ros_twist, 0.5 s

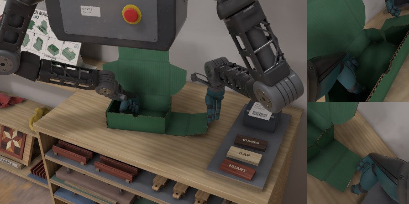R 304 -214 48, -42 -4 -90, 90 8 -43, 52, tips 15 13 124, 19 80 125, 4 80 125, -12 81 121. L 294 108 17, 0 0 -100, -94 34 0, 62, tips 14 -6 124, 20 -84 125, 4 -83 124, -12 -87 122. Base. Camera -904 -357 897, 81 24 -54, 28 -96 -2

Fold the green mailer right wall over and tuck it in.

right_twist: {linear: {x: -0.005, y: 0.047, z: 0.070}, angular: {x: 0.00, y: -0.01, z: 0.00}}
right_gripper: {position: 0.054}
right_thumb: {thumb_x: 0.000, thumb_y: 0.000, thumb_z: 0.000}
right_index: {index_x: 0.002, index_y: 0.000, index_z: 0.001}
right_middle: {middle_x: 0.000, middle_y: 0.000, middle_z: 0.000}
right_ring: {ring_x: 0.000, ring_y: 0.000, ring_z: 0.000}
left_twist: {linear: {x: 0.000, y: 0.000, z: 0.000}, angular: {x: 0.00, y: 0.00, z: 0.00}}
left_gripper: {position: 0.062}
left_thumb: {thumb_x: 0.000, thumb_y: 0.000, thumb_z: 0.000}
left_index: {index_x: 0.000, index_y: 0.000, index_z: 0.000}
left_middle: {middle_x: 0.000, middle_y: 0.000, middle_z: 0.000}
left_ring: {ring_x: 0.000, ring_y: 0.000, ring_z: 0.000}
cmd_vel: {linear: {x: 0.000, y: 0.000}, angular: {z: 0.000}}
